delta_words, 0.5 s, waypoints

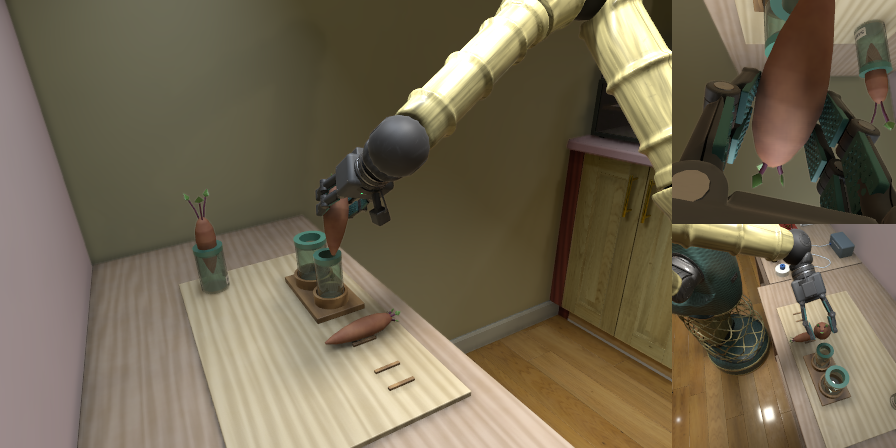R -19 290 782, -42 59 69, -91 -28 -32, 48. Camera 532, -3 39 92, 100 7 0

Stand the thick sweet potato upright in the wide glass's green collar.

R left 64 up 5 away 87 tipaway 27 ccw 22 tipright 1 close 5
